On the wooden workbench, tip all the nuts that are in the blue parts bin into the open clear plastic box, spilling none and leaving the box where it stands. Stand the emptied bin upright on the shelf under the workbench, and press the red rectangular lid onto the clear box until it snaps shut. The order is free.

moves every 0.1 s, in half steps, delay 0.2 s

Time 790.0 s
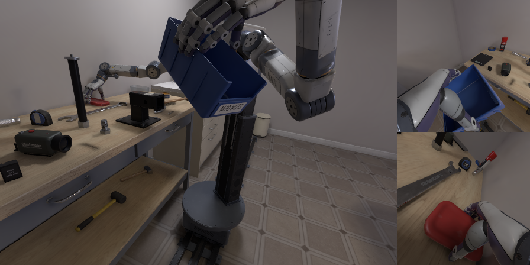C522 R339581544491599495462491408096t515486622i521598625m504598625r488598621l473593608e430528567 L504495347464587533575507566096t516520620i521388620m504390624r488390620l473399604e577522378

Rt500519504r500496501
Rt500520504i500487501m500490500r500495501l500497501
Rr500496501
Rl500498501
Rt501521504i500489501
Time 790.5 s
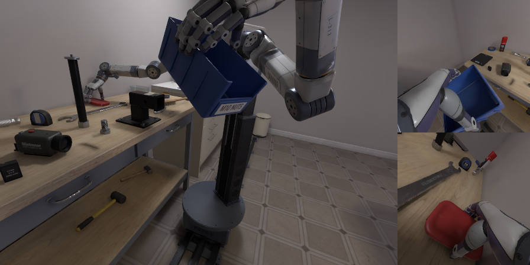C522 R339581544491599495462491408094t515488623i521597625m504597625r488597622l473591608e430528567 L504495347464587533575507566096t516520620i521388620m504390624r488390620l473399604e577522378

Rt501525505i500487502r500497500
Rt501538504i499480501m500487499r500496500
Rt501542504i499478501m500486500r500495500
hold
R498504501499502498500r500494501
hold
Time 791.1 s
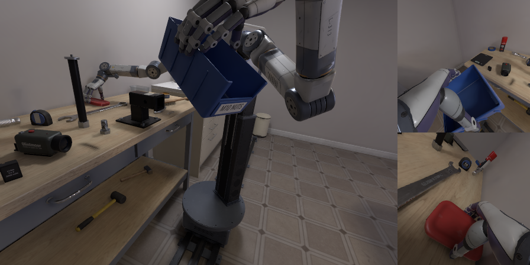C522 R339580544490599495462492408093t515488623i521596625m504597625r487597622l473591608e430528567 L505495347464587533575507566096t516520620i521388620m504390624r488390620l473399604e577522378

hold
R499500503495500503500
R501498504489500505500
R502496506484500505500
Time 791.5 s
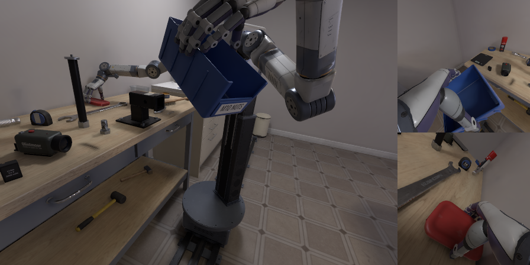C522 R339580544491599494462491408093t514488623i521596625m504597625r487597622l473591608e430528567 L505495347464587533575507566096t516520620i521388620m504390624r488390620l473399604e577522378

R502494506484500505500
R502494506483502507500
R502496506484502508500
R502496506486500507500
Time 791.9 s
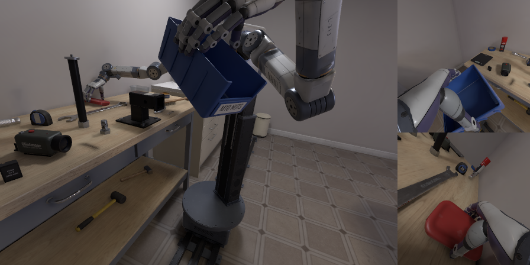C522 R339579545487598484463480409093t514489623i521596625m504597625r487597622l473591608e432530569 L504495347464587533575507566096t516520620i521388620m504390624r488390620l473399604e577522378

R502496506486500507500
R502494503488500508500
R504492502493500507500
R503490501496500508500
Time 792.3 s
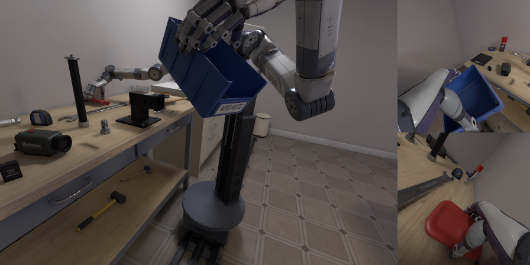C522 R340578546481595475464470412093t515489623i521596625m504597625r487597622l473591608e434533571 L504495347464587533575507566096t516520620i521388620m504390624r488390620l473399604e577522378

R504488499498500508500e516522499
R504482499
R504476499499500503500t500540504i500477501r501495500
R503480501
